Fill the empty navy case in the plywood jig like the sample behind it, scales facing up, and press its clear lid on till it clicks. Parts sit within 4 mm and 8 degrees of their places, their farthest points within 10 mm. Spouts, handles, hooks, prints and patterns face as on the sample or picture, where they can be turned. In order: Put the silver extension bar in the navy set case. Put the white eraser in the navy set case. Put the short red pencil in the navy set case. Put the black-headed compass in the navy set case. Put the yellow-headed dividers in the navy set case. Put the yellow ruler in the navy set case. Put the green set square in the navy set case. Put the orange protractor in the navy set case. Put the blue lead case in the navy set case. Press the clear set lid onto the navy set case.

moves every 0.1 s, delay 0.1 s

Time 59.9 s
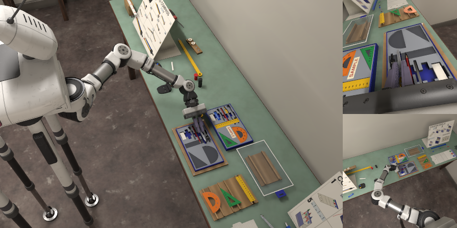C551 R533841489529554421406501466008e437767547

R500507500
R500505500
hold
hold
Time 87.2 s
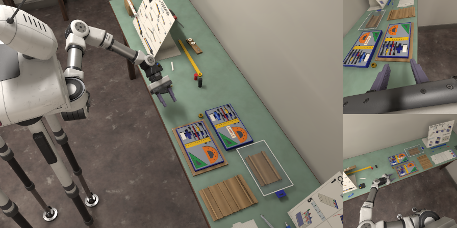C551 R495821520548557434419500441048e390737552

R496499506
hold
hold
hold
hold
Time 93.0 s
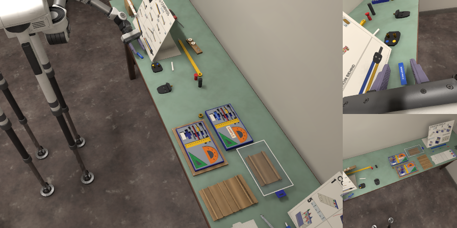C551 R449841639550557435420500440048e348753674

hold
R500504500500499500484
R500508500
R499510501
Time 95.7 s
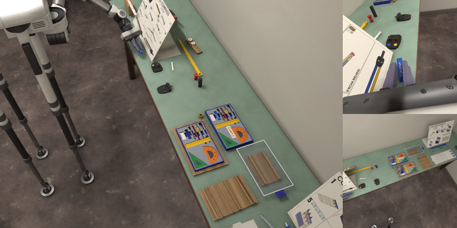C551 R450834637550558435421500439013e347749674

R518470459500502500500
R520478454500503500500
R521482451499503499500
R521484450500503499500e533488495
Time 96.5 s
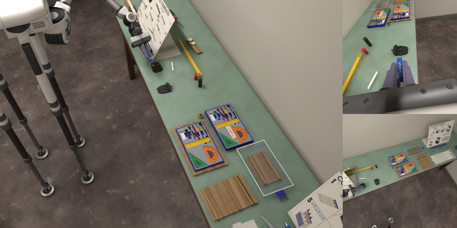C551 R467816598544558431416500446013e369734669

R522491449500503500500
R522493449500503500500
R522495449500503500500
R522496449500503500500
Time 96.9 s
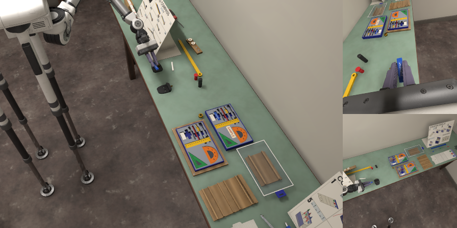C551 R477813576541558430414500449013e387731663

R522498449500503500500
R522501449500502500500
R522503449500502499500
R522505449500503499500
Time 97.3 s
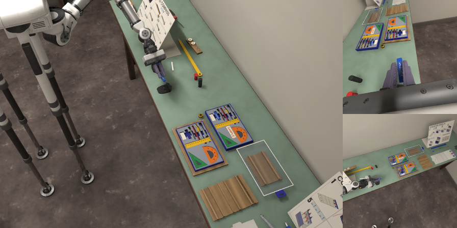C551 R486812553538558428412500453013e407730652

R522507449500503500500
R522508450501502500500
R522509450501503500500
R522511450500503500500
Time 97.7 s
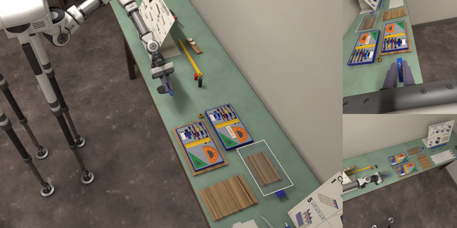C551 R496815531535558427410500457013e424733636

R522513450500502500500e529513455
R522514451500502499500e526514453
R521515451500503499500
R521517451500503499500
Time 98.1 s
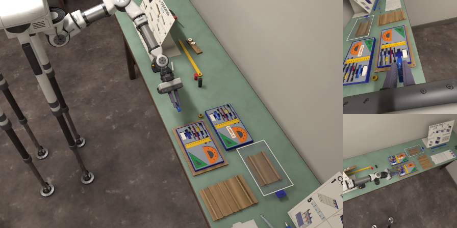C551 R505821510532558425408500461013e437739617

R521519452500502500500
R520521455500502500500
R516528466
R510533478500501499500
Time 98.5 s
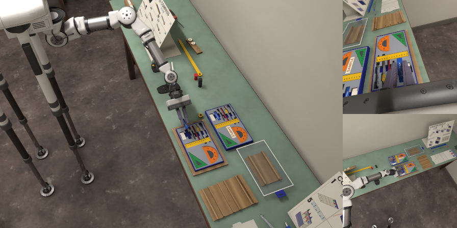C551 R513829489529558424406500465013e444749597

R505528490
R503519498
R501509501
hold
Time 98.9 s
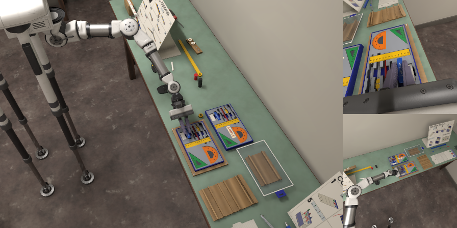C551 R516840486529558423406501465013e446761590

hold
R502502502
R503505504
R503507504
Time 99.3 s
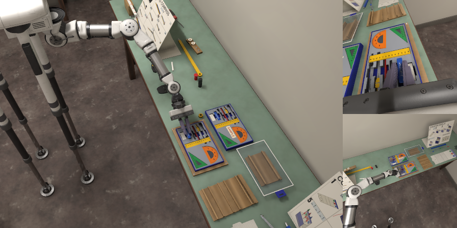C551 R516841486529558423406501465013e446762590

R503508504
R502507502
R500506501
R500503500
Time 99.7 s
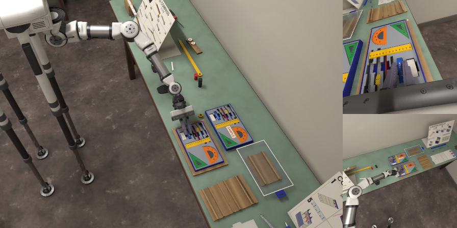C551 R517844487529558423406501465013e446765590

hold
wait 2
R500500500500500501510
R500500500500500501505
R500500500500500500500
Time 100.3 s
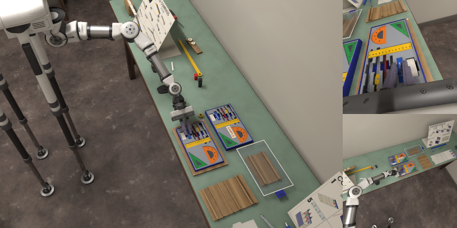C551 R517844487529558423406500465013e446766590

hold
hold
hold
R500497500
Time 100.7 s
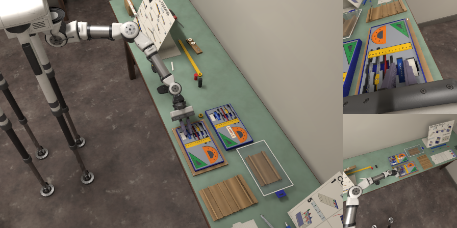C551 R517844487529558423406500465018e446766590

R500491500
R500480501500500500540
R499469504500500500540
R497465515500499500540
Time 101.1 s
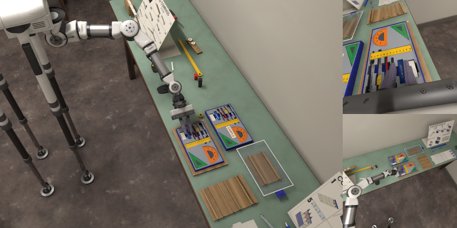C551 R517840488529558423406500465018e446762591

R495470532500497500540
R492479545500496500533
R491487552500496500500
R490492554500497500500
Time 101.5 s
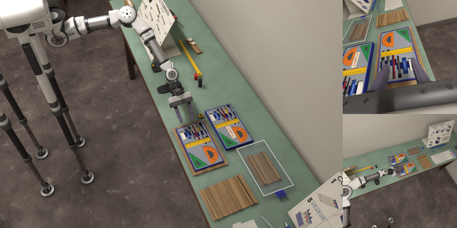C551 R515828500532558425408501461058e443749603

R490494554499497500500
R490494554499496500500e480489543
R490493554500496501500e478487540
R490493554500496501500e476490539
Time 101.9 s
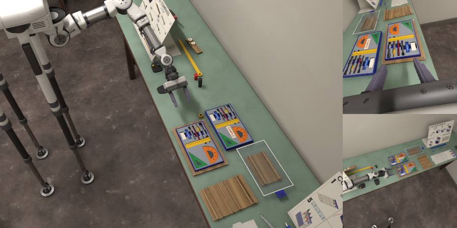C551 R510825523536557426410501456063e436744623

R490493553500496500500
R491494551500497500500
R492494546500497500500
R493496536
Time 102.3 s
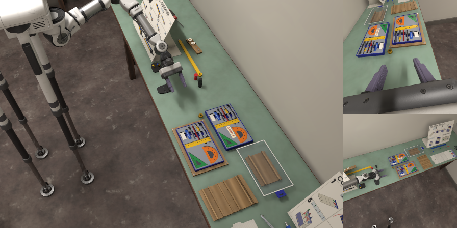C551 R506822546540557429413500451063e424740639

R496497524500498500500
R498499513
hold
hold
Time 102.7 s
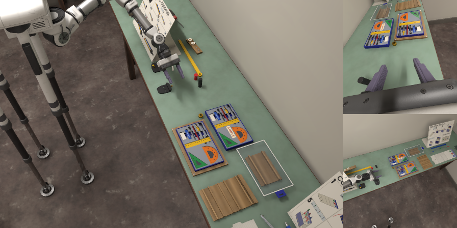C551 R504820557543557430414501448063e418739646

R500500500
hold
B501499499
B504496496
B508491492
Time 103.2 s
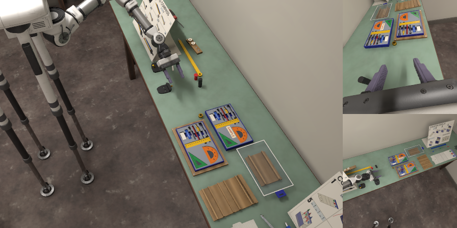C551 R504820557542557430414500449063e418739646

B512486487
B516481483
B520476479
B523472475
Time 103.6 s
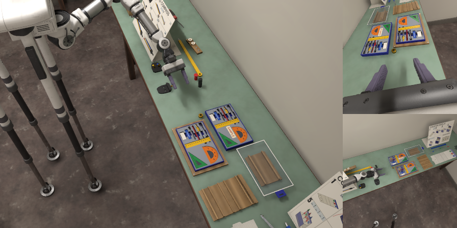C551 R511820544539557428412500452063e427739638

B526469471
B529465468
B531462466
B533459464
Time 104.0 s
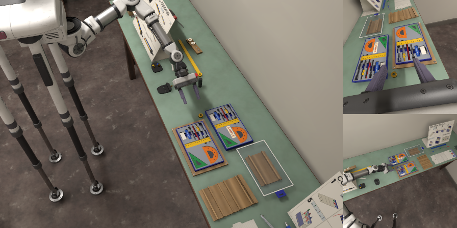C551 R524820516533557425408500460063e447739619

B535457462
B536456461
B536455460
B537455459
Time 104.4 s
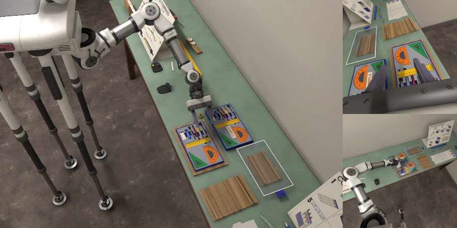C551 R538820478524557422404500471063e472739589

B537455459
B536455460
R500500500 B535456461
B534459463
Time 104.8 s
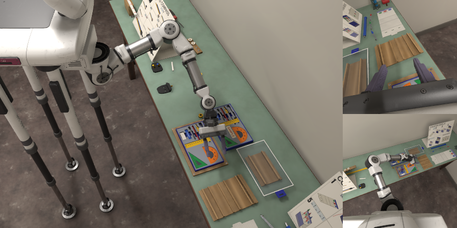C551 R547820437514557419401500483063e495739555

B532462465
B529464468
B527467471
B524471474
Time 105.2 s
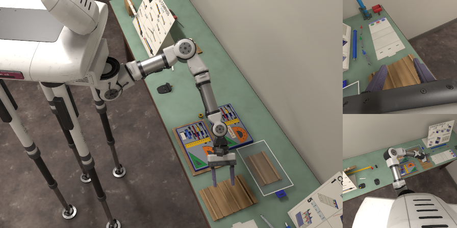C551 R550820401506557418400500493063e512739523

B521476477
B517480481
B513484486
B509489490
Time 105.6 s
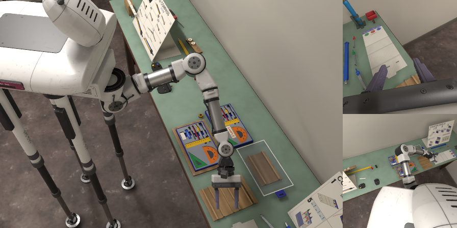C551 R551820379501558418400500499063e521739501

B505494495
hold
hold
hold
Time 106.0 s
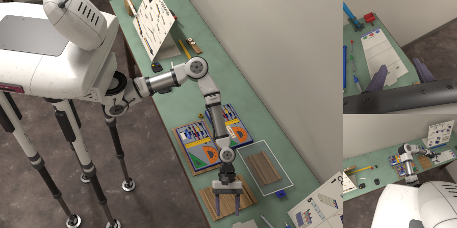C551 R550820374500557418400500501063e523739494

hold
hold
R506501503500499500500
R513502506500498500500
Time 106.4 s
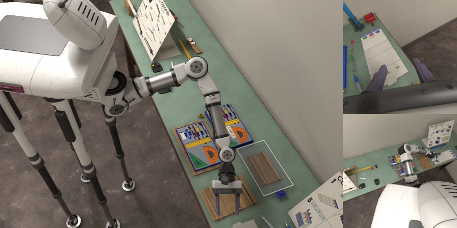C551 R551820374500557418400500501063e523739495

R525503511500496500500
R535505516500494500500
R544506520500493500500
R550507522500492500500
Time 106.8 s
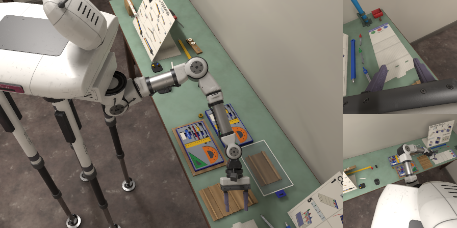C551 R563822379505557418400500494063e523742497

R552507523500492500500
R552507523500492500500
R552507523500491500500
R552508523500491499500e504513493
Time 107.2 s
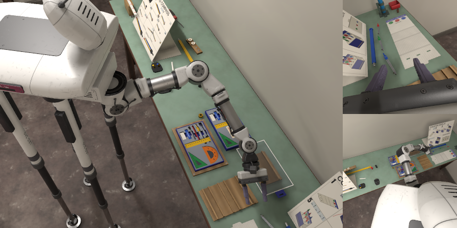C551 R585825389515557419402500482063e524748498

R551508523500491499500
R549509522500492500500
R540517518500493500500
R529525512500495500500
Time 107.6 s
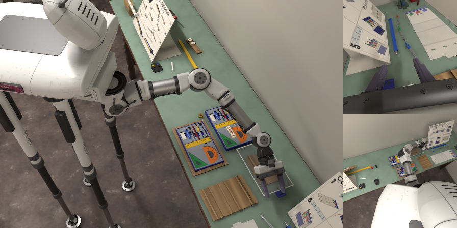C551 R606829399524557422404500470063e525755494

R515524507
R505517502
R501508500
R500503500
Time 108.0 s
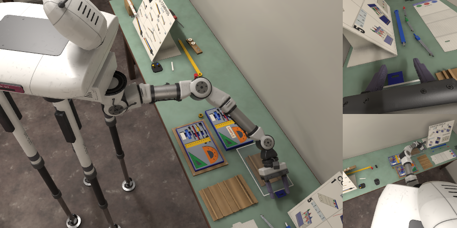C551 R612837401527557422405500468063e527764491

hold
hold
R503501503500499500500
R506504506
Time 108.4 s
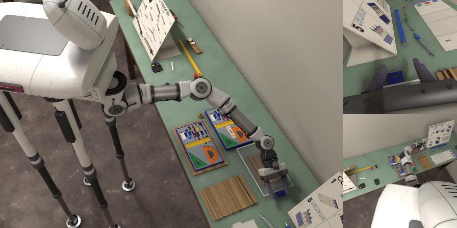C551 R612838402527557423406500467063e527765490

R508507509500499500500
R509509509500499499500
R506510506
R502510502500499500500
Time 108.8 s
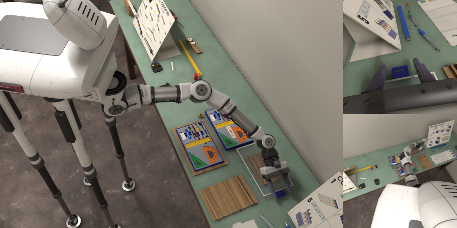C551 R615841405528557423406501466063e526768490

R501508500
R500507500
R500504500
hold
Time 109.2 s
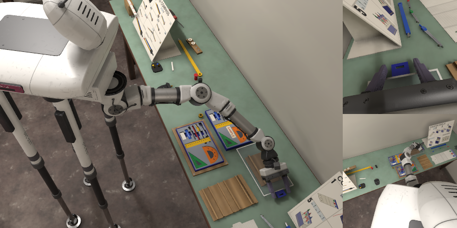C551 R615844405529557423406500465063e526771489

hold
R500500500500500500470
hold
hold
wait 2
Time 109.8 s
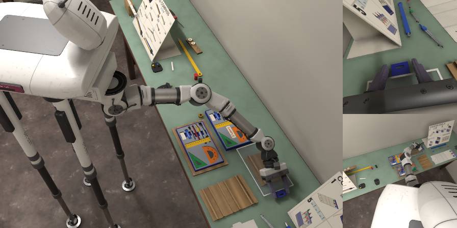C551 R615845405529557423406500465048e526772489

hold
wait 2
R500494500500500500490
R500485501
R497472503
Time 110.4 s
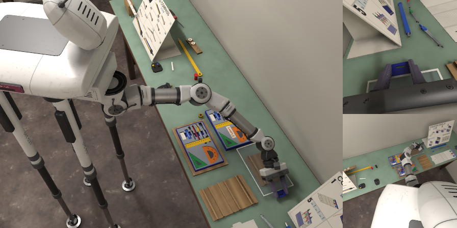C551 R615844405529557423406500465040e526771489

R490464506
R477467515e492460532
R464476524e486461542
R456486530
